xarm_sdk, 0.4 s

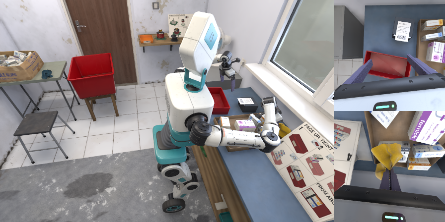R 664 -64 124, 56 -3 -83, 5 100 0, 3. L 463 321 208, 31 6 -95, 19 -98 0, 128. Base. Camera -185 -707 955, 12 72 -68, 99 -15 1
right.set_servo_cartesian([664.3, -64.3, 123.5, 179.9, 34.3, 177.1])
right.set_gripper_position(22)
left.set_servo_cartesian([462.6, 321.3, 208.4, -179.9, -18.6, 11.2])
left.set_gripper_position(850)
base.move(0.0, 0.0, 0.0)

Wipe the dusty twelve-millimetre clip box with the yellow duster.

right.set_servo_cartesian([580.9, -69.1, 142.0, 179.5, 33.0, 172.8])
right.set_gripper_position(7)
left.set_servo_cartesian([462.6, 320.9, 208.6, -179.9, -18.7, 11.1])
